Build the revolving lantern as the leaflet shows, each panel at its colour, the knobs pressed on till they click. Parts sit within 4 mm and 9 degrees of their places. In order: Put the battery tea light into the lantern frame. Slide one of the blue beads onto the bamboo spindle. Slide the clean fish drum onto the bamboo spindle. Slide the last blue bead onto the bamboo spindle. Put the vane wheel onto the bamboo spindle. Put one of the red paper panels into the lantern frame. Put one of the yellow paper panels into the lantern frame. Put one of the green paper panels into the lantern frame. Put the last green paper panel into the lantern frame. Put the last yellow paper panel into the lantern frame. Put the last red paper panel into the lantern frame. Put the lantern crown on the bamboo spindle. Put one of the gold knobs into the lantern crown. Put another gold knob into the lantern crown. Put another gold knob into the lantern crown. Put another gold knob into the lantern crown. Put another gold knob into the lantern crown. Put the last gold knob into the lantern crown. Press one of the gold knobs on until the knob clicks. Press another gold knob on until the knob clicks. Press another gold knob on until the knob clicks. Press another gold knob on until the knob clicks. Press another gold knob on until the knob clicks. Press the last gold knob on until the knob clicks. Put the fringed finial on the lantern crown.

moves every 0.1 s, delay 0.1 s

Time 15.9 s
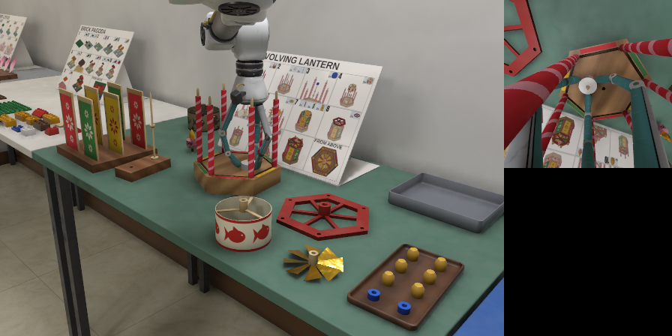C522 R500598513500600500435500576040t500474699i522513699m477514699e494496425

R493463502500498500500
R485454505500496500500i501501500e500480501
R476448509500494500500m499500500e500479503
R465445509500494500500e499477504
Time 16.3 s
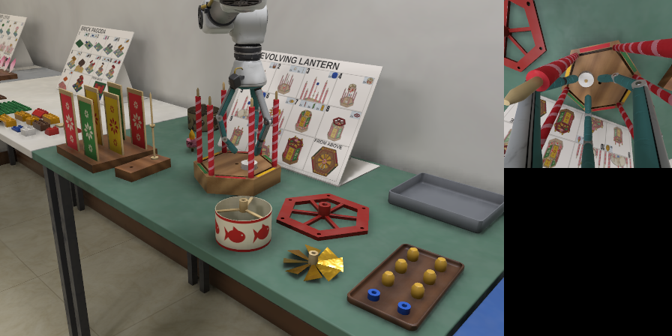C522 R499590513500600500434500575046t500471699i525515699m475515699e495492424

R458446506e498478505
R453447504
R450451504
R446458508499502501500
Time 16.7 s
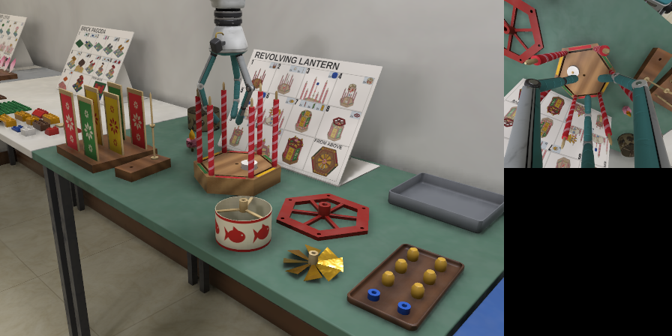C522 R487570516501600501430500571047t500471699i526515699m474515699e494484425

R445464515499505501500
R441474520499506501500
R438482524500506500500
R438490529500504500500
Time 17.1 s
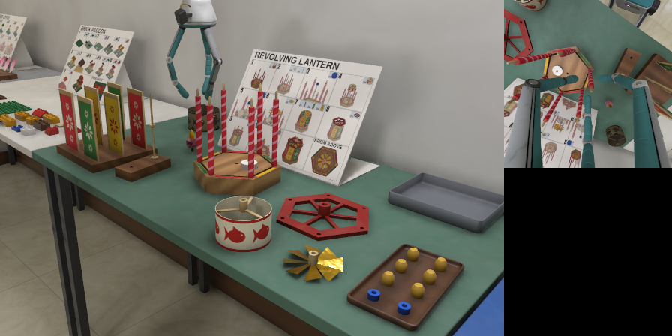C522 R469558520500600500433500574047t500471699i526515699m474515699e492479432

R440495533e482491548
R445499535e479492548
R451502534e479493544
R462503527
